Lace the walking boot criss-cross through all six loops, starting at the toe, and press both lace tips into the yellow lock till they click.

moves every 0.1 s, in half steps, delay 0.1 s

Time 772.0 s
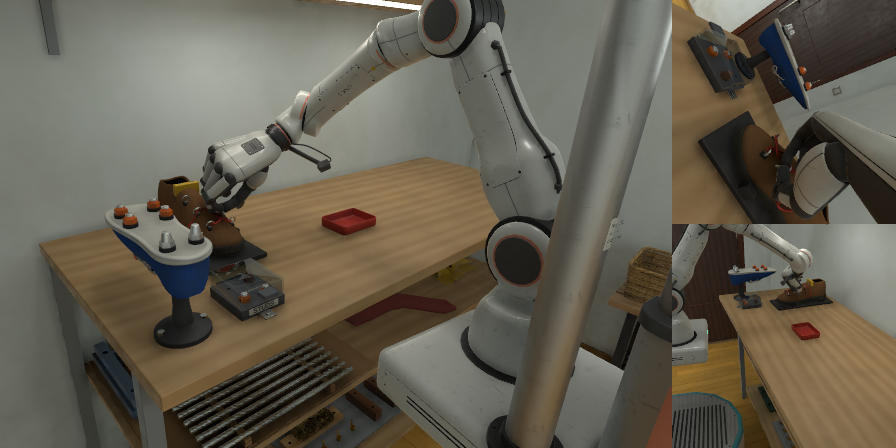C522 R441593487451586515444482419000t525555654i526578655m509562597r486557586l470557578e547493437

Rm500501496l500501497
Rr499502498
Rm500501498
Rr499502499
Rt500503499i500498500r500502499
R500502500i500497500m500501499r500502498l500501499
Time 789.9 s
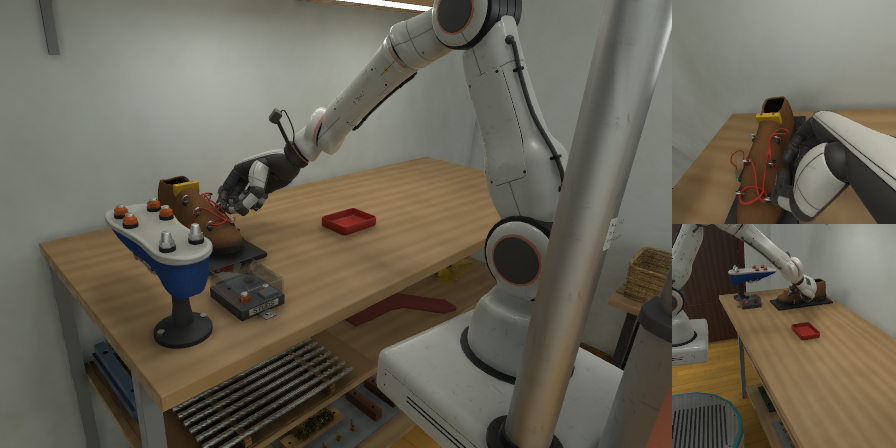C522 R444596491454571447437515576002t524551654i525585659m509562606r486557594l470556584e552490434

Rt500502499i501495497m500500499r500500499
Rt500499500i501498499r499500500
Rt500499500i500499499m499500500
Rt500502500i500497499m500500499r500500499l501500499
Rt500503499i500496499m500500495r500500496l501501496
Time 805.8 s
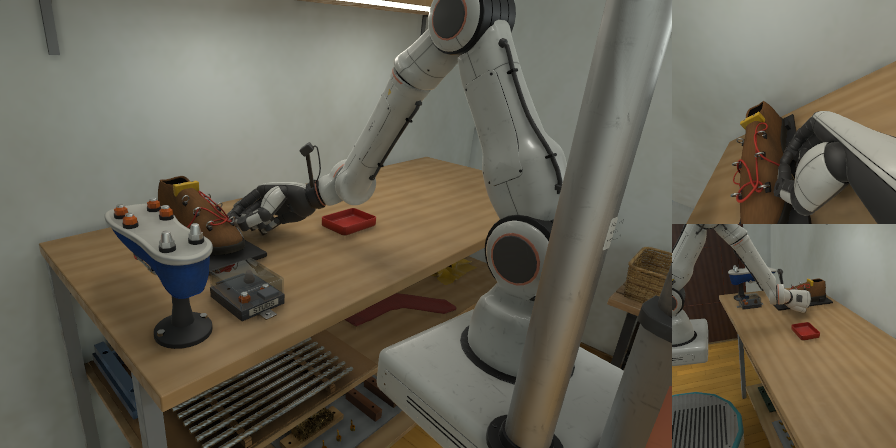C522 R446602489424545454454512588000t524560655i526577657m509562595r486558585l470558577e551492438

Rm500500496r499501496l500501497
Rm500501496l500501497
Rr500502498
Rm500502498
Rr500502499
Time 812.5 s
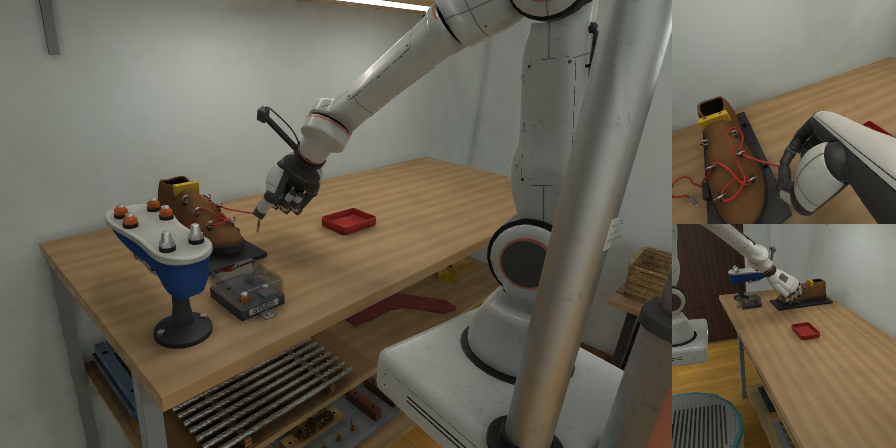C522 R462595487445583490505514599000t524559655i526576658m509564589r486561580l469559572e569481408

R520502490505510493500m500500502r499499501l501499501
R525502488504514486500t501503499i501496498m500499504r500499503l501499503
R526502487502514482500t501504498m500499504r500499504l501499504
R526502484504514480500i501495497
R526502484502514482500t501505498l501500500
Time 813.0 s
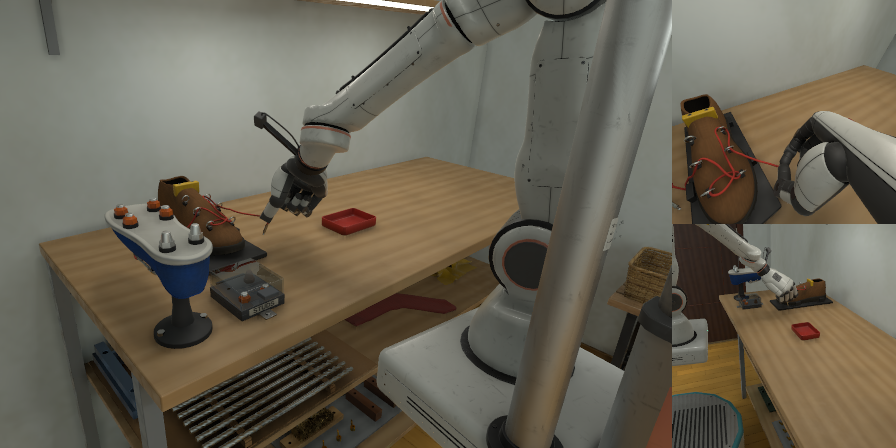C522 R469596484454589500517509598000t524559655i526576658m509563593r486560583l469558576e571480405

R520502490499512484500i501494497m500501499r500500498
R513504494499506487500t501506497i501494496m500501498r500501497l500501498
R507504496m500501497l500501498
Rt501505498i501494497r499501498
R503498500t501503498i501496497m500499500r499500500
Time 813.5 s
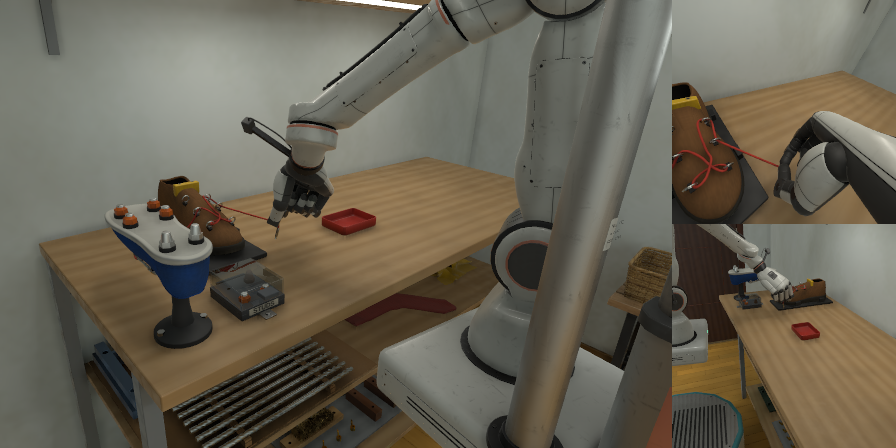C522 R473596482463593504525505597000t524559655i526576658m509564591r486561581l469559574e570480406

Ri501496498m500499503r500499502l501499502
R503498500500502500500m500499504r500499503l501498503
Rm500500504r500499503
Rl501499502
Rm500500502
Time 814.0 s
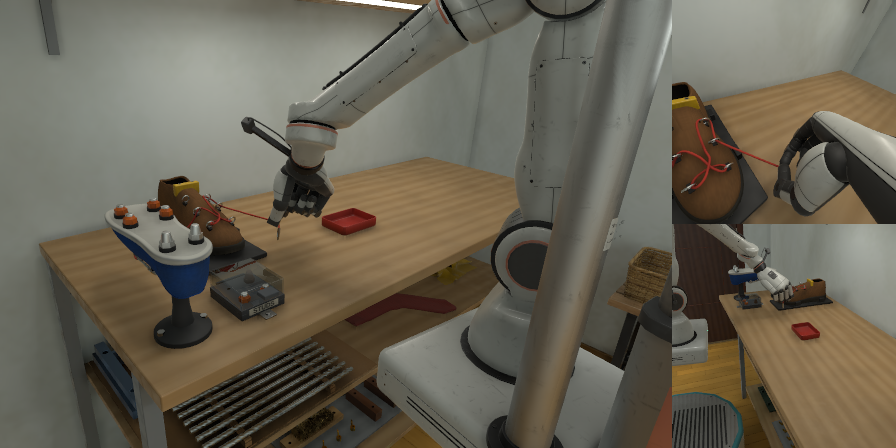C522 R473596482464593505525505597000t524559655i527576658m509562595r486559584l469557576e570480406

R501500501r500500501
R500504506500498500500
R498510513
R495518521500498497500
R492522526500496497500
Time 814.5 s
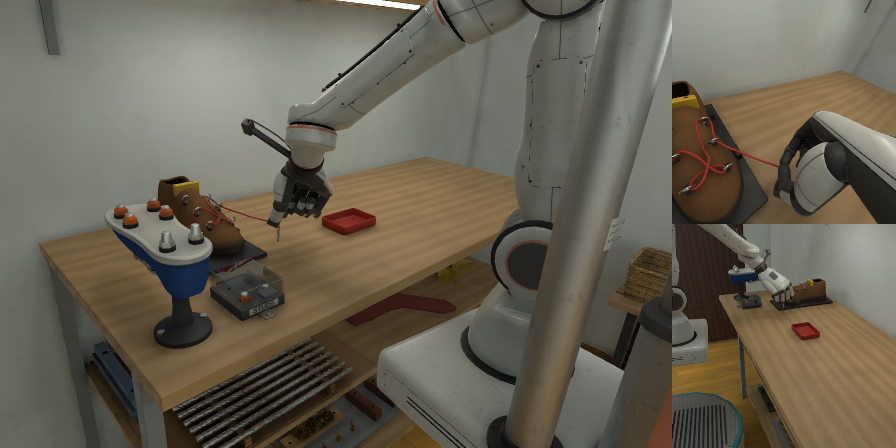C522 R472598484464593504524505597000t524559655i527576658m509562596r486559586l470557577e567481407

R490526528499494496500
R489524526499492496500
R485524519497492497500t501504498i501495497m500500499r500500499
R484522515496490498500t501505498m500500498r500500498l500501499
R483520510496490498500i501494497m500501497r500501497l500501498
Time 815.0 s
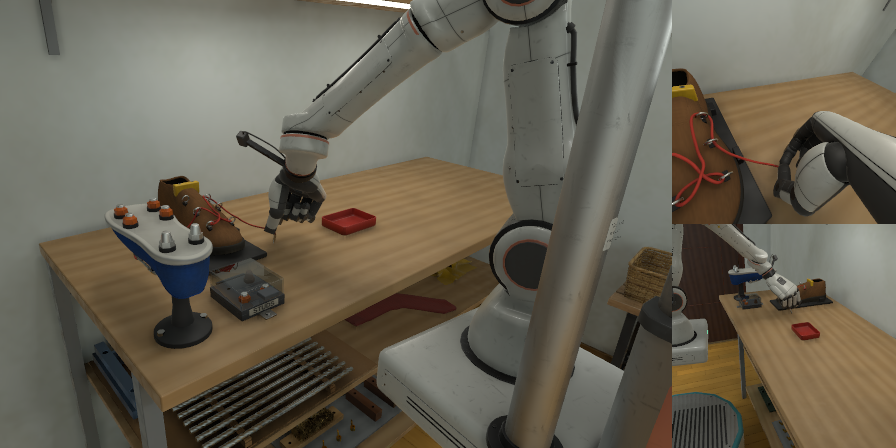C522 R469606490468595499518507598000t524559655i527575658m509562596r486559585l470557577e559483413

R484516509497490500500t501506497m500501496r500501497l500501497
R485512508499490501500t500504498i500495497r500501497
R488508505499490501500t500505498m500500499r500500499
R491504502t500503499i500496498m500500501l501500501
R496504501500496500500i501497498m500499502r500500502
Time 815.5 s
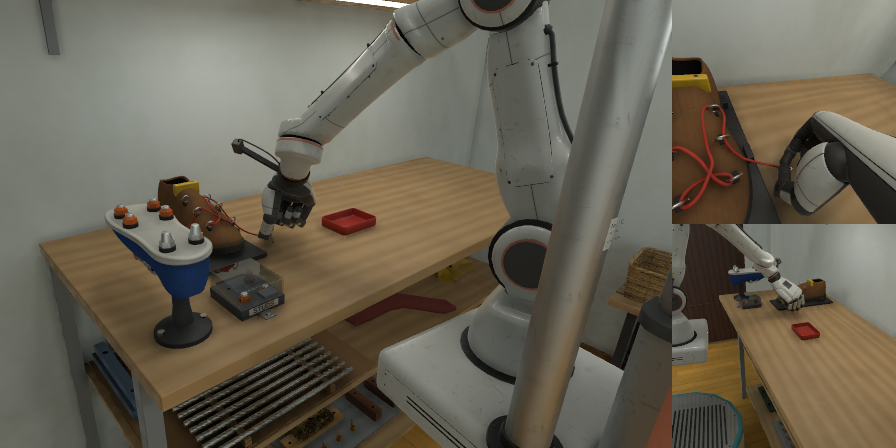C522 R464610492469595493508510599000t524559655i526575658m509563592r486560582l469558574e555484417

Rt500499499i500501498m500498504r500498503l501498503
Rt500494499i499505498m500500506r500496505l501496505
Rt500491500i499507499m500500505r500498508l500498507
Ri499506500r500500507l500500506
Rm499500503r500501505l500501504
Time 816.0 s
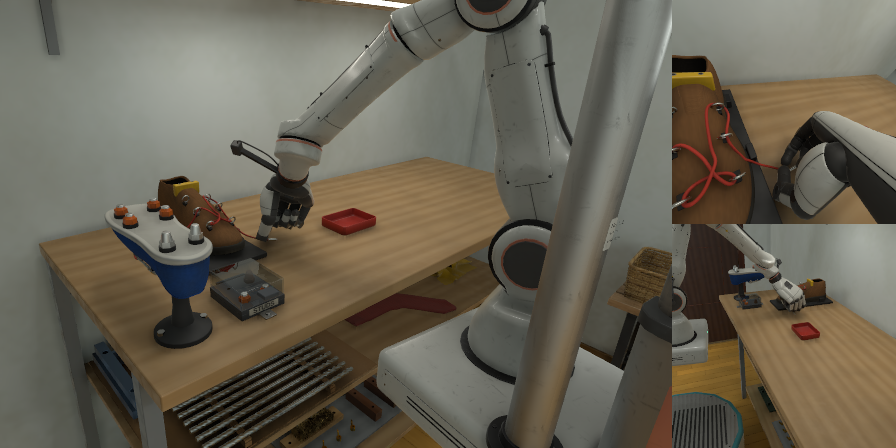C522 R464611492469595493507510599000t524552655i526582656m509562598r486557590l469555581e555484417

Rm499500503r500500503
Rm500500503
R501496499m500500503
R503490500500502500500m500500503
R504480499500504497500m500500503
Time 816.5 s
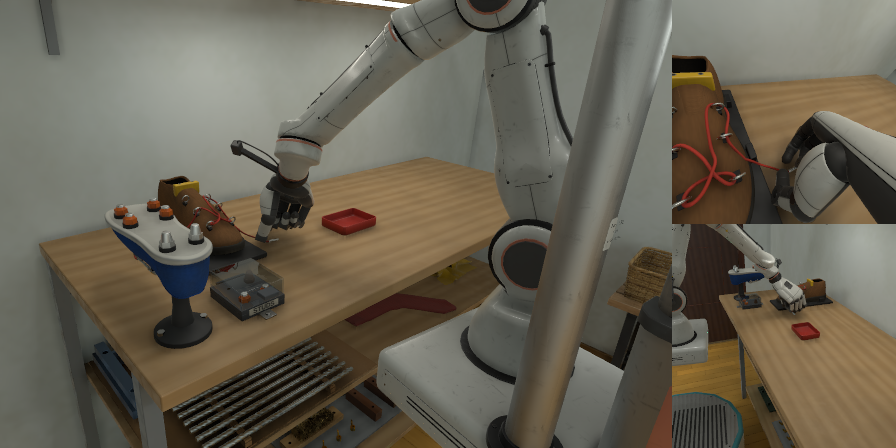C522 R464610492469595493507510599002t524550655i525584657m509562603r486557594l469555584e555484417

R504468499502506496500
R499458499502510496500
R490448498499516496500
R483444496497522494500
R473442494496528496500
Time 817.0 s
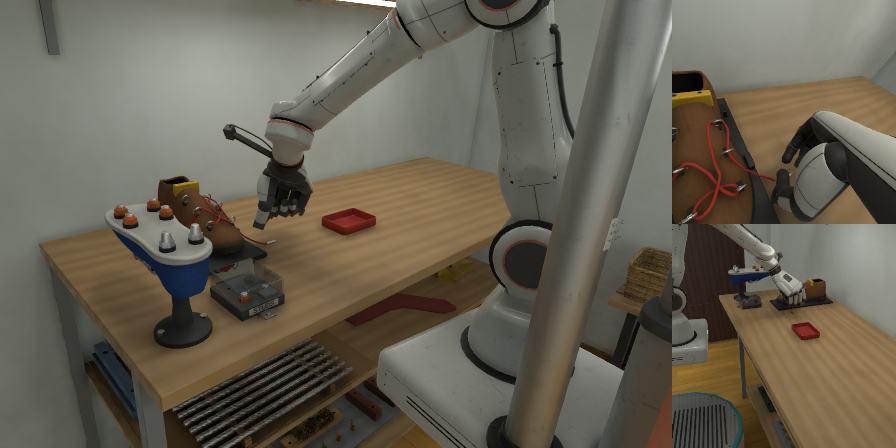C522 R463599492472596497519509598001t524550655i525584657m509562605r486557594l469555584e556484414

R466446493496532496500
R459450491494530497500
R455456489494528500500
R451464488493526501500
R448472488493524501500
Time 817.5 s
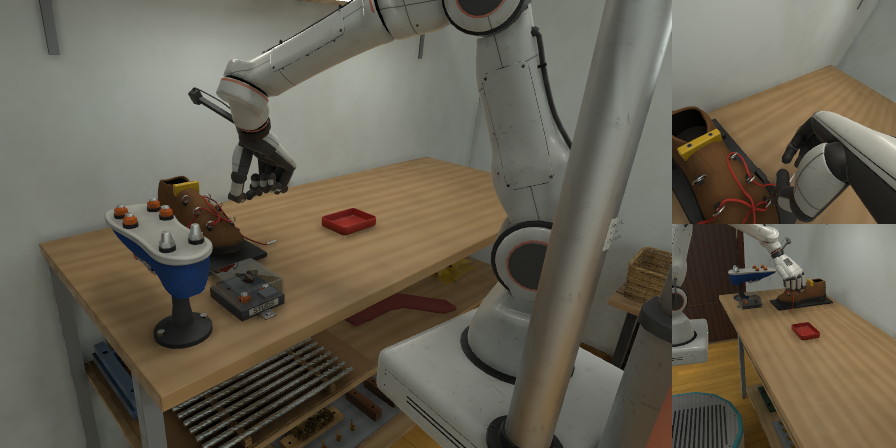C522 R452586490473596501546512588001t524550655i525584657m509562605r486557594l469555584e546487416

R450476489493522501500
R454482488493520504500
R459492491493516504500
R465504494496512504500
R471510494497508503500
